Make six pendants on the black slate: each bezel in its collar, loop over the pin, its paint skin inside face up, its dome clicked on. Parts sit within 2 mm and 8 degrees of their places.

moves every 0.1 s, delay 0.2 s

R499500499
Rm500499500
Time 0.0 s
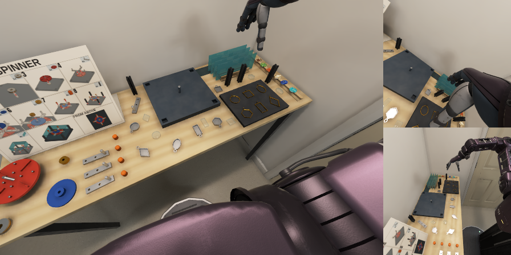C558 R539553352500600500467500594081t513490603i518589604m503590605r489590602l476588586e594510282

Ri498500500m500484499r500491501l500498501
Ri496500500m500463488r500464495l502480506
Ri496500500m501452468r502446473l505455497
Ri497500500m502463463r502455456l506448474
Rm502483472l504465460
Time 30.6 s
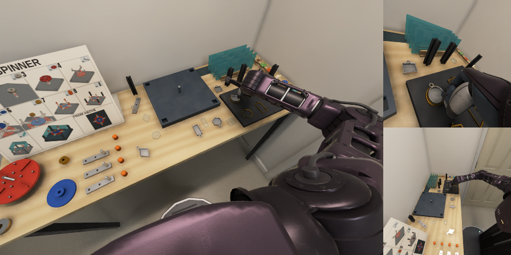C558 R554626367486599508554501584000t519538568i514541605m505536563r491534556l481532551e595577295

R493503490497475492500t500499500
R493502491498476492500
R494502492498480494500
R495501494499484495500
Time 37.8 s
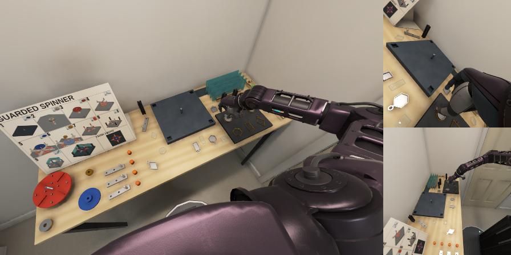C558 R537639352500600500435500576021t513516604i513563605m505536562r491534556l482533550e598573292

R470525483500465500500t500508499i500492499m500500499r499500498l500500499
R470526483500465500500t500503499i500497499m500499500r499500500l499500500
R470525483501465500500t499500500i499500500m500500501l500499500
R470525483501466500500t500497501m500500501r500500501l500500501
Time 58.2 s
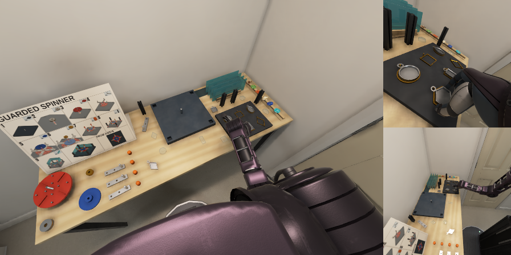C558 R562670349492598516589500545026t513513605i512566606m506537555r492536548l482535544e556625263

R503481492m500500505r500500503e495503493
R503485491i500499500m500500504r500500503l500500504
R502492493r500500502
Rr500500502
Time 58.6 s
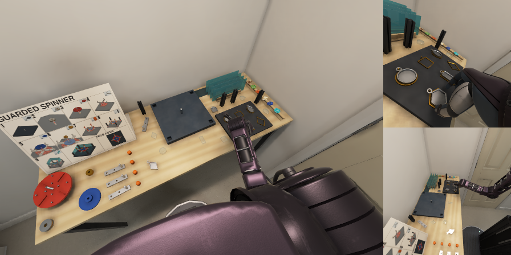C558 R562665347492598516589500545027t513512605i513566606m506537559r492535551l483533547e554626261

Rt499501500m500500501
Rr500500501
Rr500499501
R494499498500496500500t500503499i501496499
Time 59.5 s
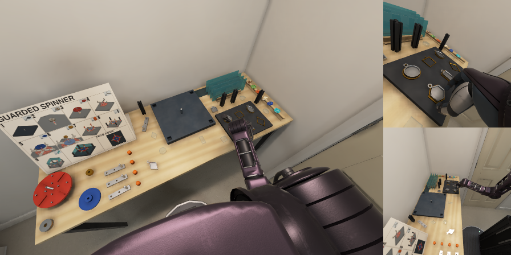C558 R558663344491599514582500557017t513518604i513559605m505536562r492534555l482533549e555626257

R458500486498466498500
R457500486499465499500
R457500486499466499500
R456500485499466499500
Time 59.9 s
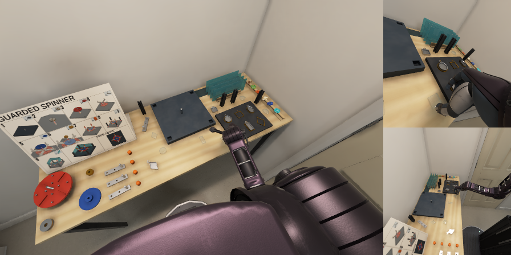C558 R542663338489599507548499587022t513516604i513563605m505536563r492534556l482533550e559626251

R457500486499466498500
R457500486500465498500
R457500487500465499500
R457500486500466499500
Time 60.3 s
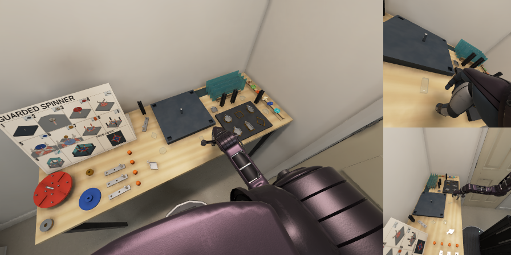C558 R525663332490599501503500600022t513515604i513563605m505536563r492534556l482533550e565624252

R456500486500466499500
R456500486500465498500
R456500486501466498500
R457500486501466499500
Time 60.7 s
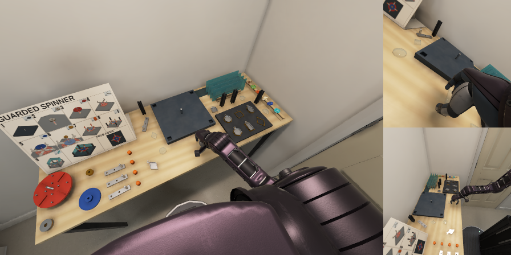C558 R508663326493600497457500590022t513515604i513563605m505536563r492534556l482533550e569622259

R456500486501465499500
R457499486501465499500
R457499486501466499500
R456500486501466499500
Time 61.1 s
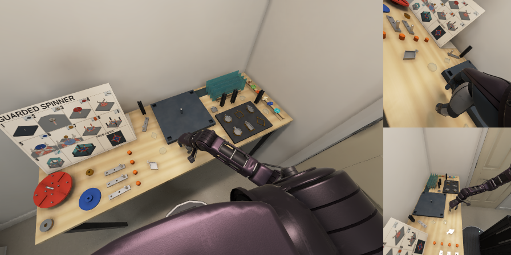C558 R491663320497600496420500561022t513515604i513563605m505536563r492534556l482533550e566620272

R456500486501466500500
R456500486501466500500
R458502486502467500500
R460505487502469500500
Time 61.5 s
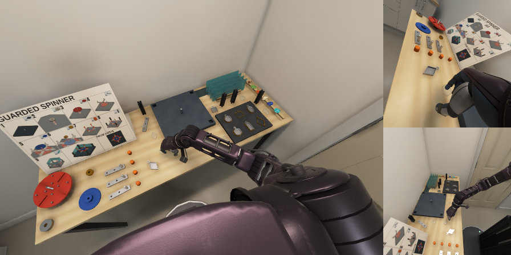C558 R474664314500600497402501518022t513515604i513563605m505536563r492534556l482533550e556618284

R467509489501473500500
R475512492501480500500
R485510494501488501500
R493505497
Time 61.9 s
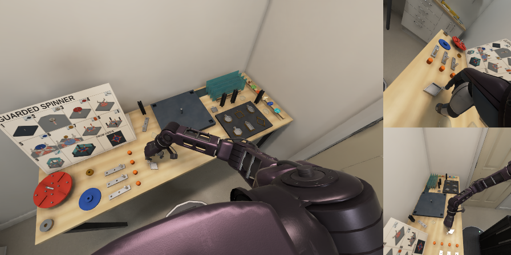C558 R459666309501600500403501475022t513515604i513563605m505536563r492534556l482533550e541615293

hold
hold
hold
hold
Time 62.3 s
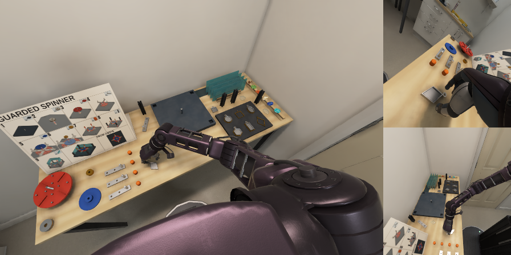C558 R455668308500600500406500465022t513515604i513563605m505536563r492534556l482533550e536615294

hold
R500500499
R501501499
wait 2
R499500499
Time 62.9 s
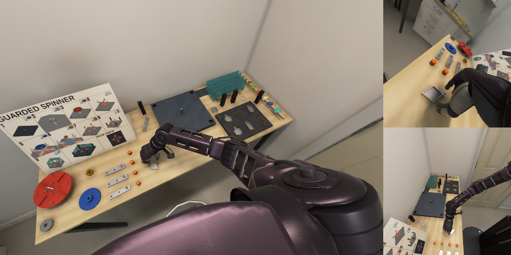C558 R455669308500600501406500465022t513515604i513563605m505536563r492534556l482533550e536615294

hold
R499501498
R499506494500499500500
R499512490
R500514489
R501513492
R501509495
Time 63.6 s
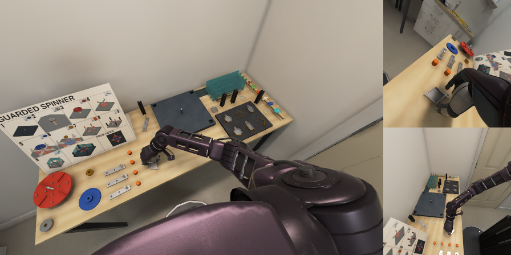C558 R455671306500600500407500464022t513515604i513563605m505536563r492534556l482533550e536616292

R500504498
hold
Rt500505500i500496500
hold
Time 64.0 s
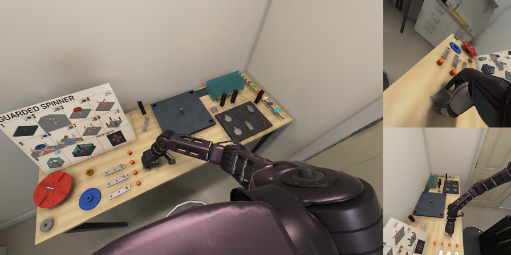C558 R456675304500600500407500464022t513515604i513563605m505536563r492534556l482533550e536617290

Ri500496500
Rt500499500i499500500
Rt500504499i500495499m500500499r500500499l500500499
Rt500510498i501490498m500500497r500500497l500500498
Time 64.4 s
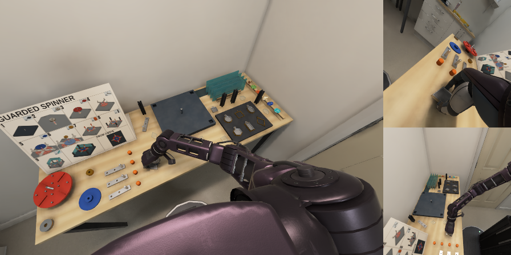C558 R456675304500600500407500464018t513518604i513561605m505536563r492534556l482533550e536617291

Rt501514497i502487497l501500498
Rm500500497l501500498
Ri502487497m500500497r500500498l501501498
Rr500500498
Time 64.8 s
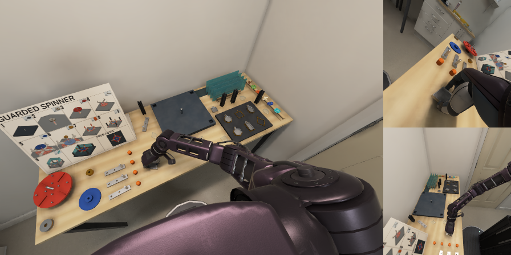C558 R456675304500600500407500464016t513520604i513560605m505537560r492534553l482533548e536617291

Rm500500497r500500498l500500498
Rr500500498l500500498
R500493499
R502482500500501499500t501513497m500500498r500500498l500500498
R513476504500508499500
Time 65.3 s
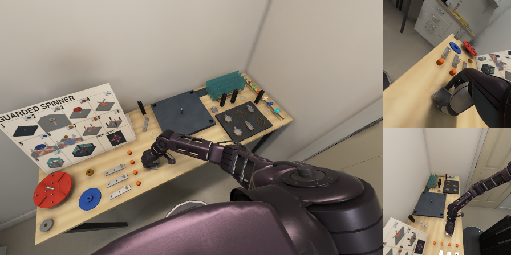C558 R456675304500600500407500464016t513520604i513559605m505537556r492534551l482534546e536617291

R530478509500519500500m500500498r500501498l500501498
R544486512500526500500
R547494512500528500500
R540502510500524500500m500501499r499501499l500501499
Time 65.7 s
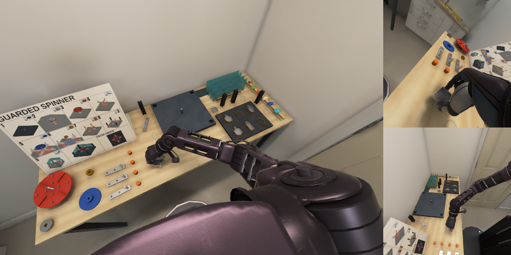C558 R464666307501600500402501480016t513520604i513559605m505537554r492534548l482534544e545616291

R526508507500517500500
R514510504500509500500
hold
hold
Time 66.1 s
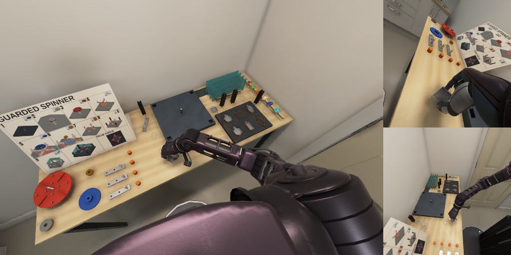C558 R477667311500600500400500510016t513520604i513559605m505537553r491535547l482535543e560617284

hold
B500499500
B501492505
B504479513
R501500501 B507464521
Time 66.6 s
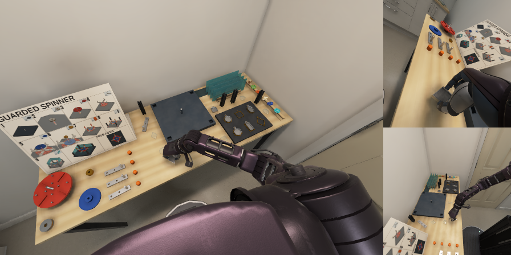C558 R478668311500600500401500511016t513520604i513559605m505538553r491535547l482535543e561617283

B509455526
B509452527
B508456525
B506466520
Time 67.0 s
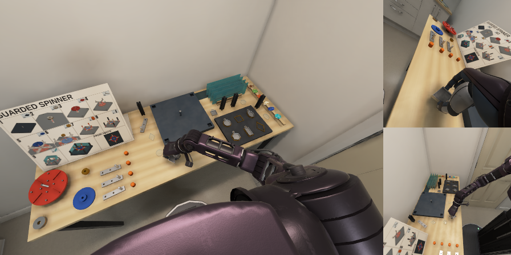C558 R479668312501600500401501511016t513520604i513559605m505538553r491535547l482535543e565617286

B504481512
hold
hold
Rt502513497r500501499
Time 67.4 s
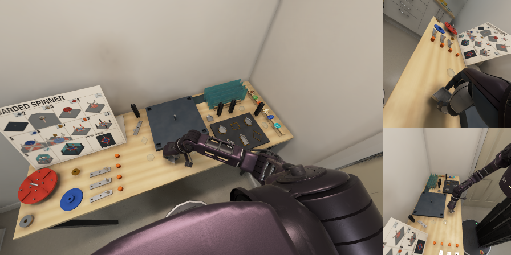C558 R477668311500600500401500511016t513520604i513559605m505538553r491535547l482535543e559617282

hold
hold
hold
hold
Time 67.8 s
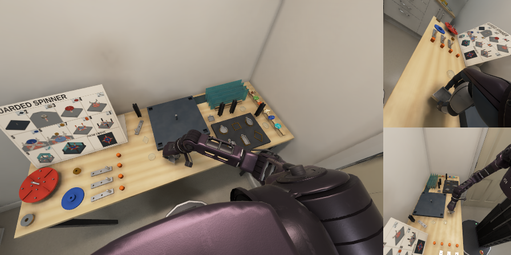C558 R479668311500600500401500511016t513520604i513559605m505538553r491536547l482535542e562617283

hold
R511499503
R526498507500501500500
R541497512500502500500
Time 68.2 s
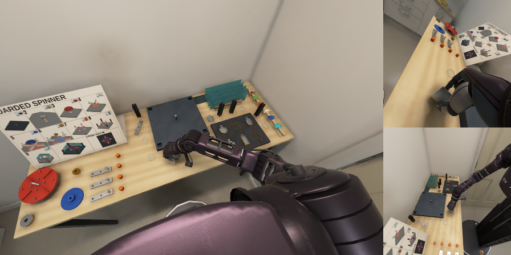C558 R478668311500600500401500511016t513520604i513559605m505538553r491536547l482535542e561617283

R549497514500502500500
R554496515500502500500
R555496515500502500500
R554496515500503500500
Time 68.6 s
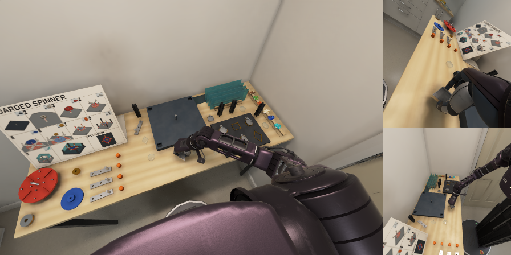C558 R493667315500600500401500513016t514520604i513559605m505538553r491536547l482535542e573612283

R554497515
R554497516500502499500
R554496516500502499500
R554496516500503500500
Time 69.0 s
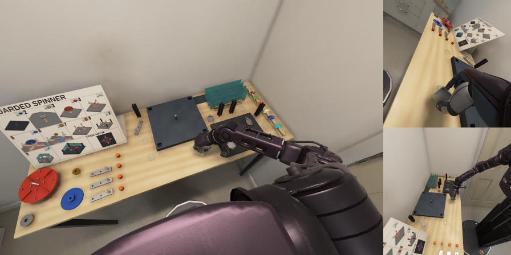C558 R515666322500600500401500516016t514520604i513559605m505538553r491536547l482535542e587601282

R555497515
R555496515500502500500
R554496515500502499500
R554496515500503499500
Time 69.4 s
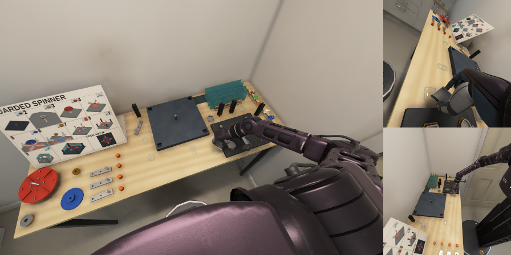C558 R534665328500600500402500519016t514520604i513559605m505538553r491536547l482535542e597590281

R554497515
R555496515500502500500
R554498515500502500500
R551501515500502500500
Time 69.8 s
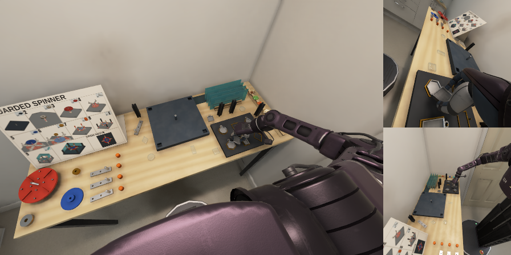C558 R559663335500600500402500522016t514520604i513559605m505538553r491536547l482535542e601585279

R545505514500502499500
R534509510500502499500
R521511506
R509508502
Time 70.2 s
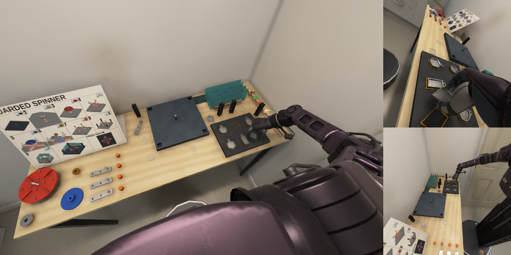C558 R580663341499600500403499525016t514520604i513559605m505538553r491536547l482535542e598587281

R502503500
hold
hold
R499499500
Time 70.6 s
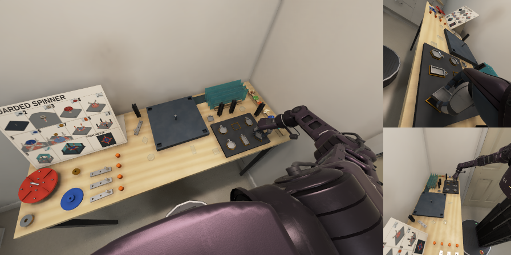C558 R586667342500600500403500526016t514520604i513559605m505538553r491536547l482535542e595590284

hold
hold
R501502500500498500500
R503505501500497500500t501514497i501486497
R502507501500497500500
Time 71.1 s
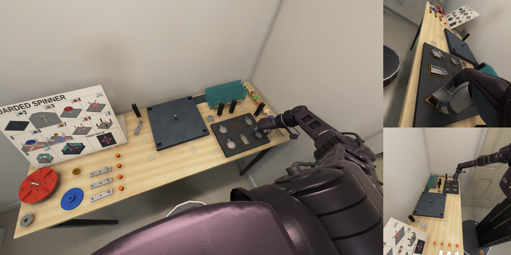C558 R586667343500600500403500526016t514520604i513559605m505538553r491536547l482535542e594590284

R500506500
R499504499
Rt501511498i502489498
Rt500504499i500496499
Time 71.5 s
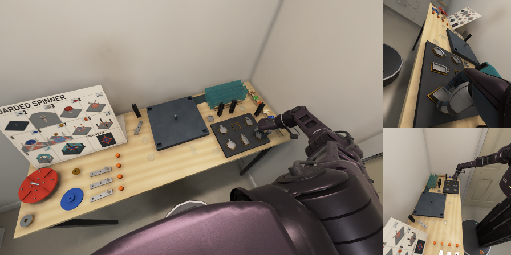C558 R587669343500600500403500522016t514520604i512559605m505538553r491536547l482535542e591593287

Rt500499500i500501500
Rt500497500i500503500
Rt500496500i500504500
hold
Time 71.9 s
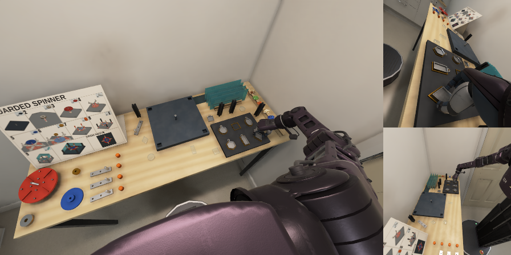C558 R587670343500600500403500522017t513519604i512560605m505538553r491536547l482535542e590593287

Rm500500501r500500501l500500501
Rm500499504r500499503l500499503
R499498499m500499506r500497504l501497503
R499491500t499499500m500499506r500499504l500499503
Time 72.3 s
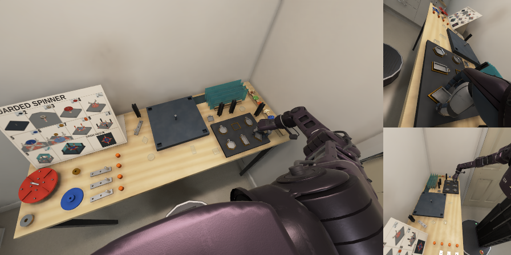C558 R587670343500600500403500522023t513515604i512564605m505538553r491536547l482535543e590593287

R499483502m500500505l501498503
R500481504m500500504r500500502
R501484504r500500502l501500504
R500491503
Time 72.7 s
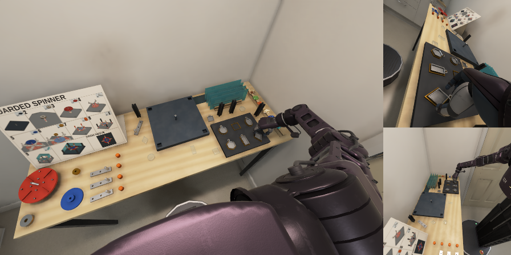C558 R587667344500600500403500522023t513515604i512564605m505536560r492534551l482533546e592591286

R499496501r500500502
Rl500500501
Rr500500502
hold
Rr500500501
